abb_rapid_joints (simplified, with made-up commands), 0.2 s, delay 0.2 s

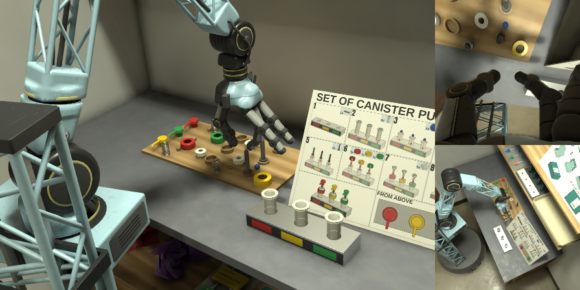R joints 26 16 0 126 -2 39 73, 499 -220 1000, -1 -1 -100, -14 -99 1, 27, tips 0 -26 176, 30 122 159, 0 24 178, -30 125 157. Torso joints 503. Camera -602 -660 1637, 80 37 -48, 37 -92 -10
MoveAbsJ [26.4,15.5,0.3,126.3,-1.6,38.7,73.3], v10, fine, tool0;
g_MoveTo 26.9;
Set_thumb [0.0,-26.0,175.6];
Set_index [30.3,122.0,159.4];
Set_middle [0.0,24.2,177.9];
Set_ring [-30.3,124.7,156.7];
Set_torso [503.0];

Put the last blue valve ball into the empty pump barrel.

MoveAbsJ [19.6,23.0,-2.4,119.8,0.5,37.6,91.7], v200, fine, tool0;
g_MoveTo 27.4;
Set_thumb [0.0,-25.9,175.6];
Set_index [30.3,125.7,155.8];
Set_middle [0.0,24.6,177.9];
Set_ring [-30.3,124.6,156.8];
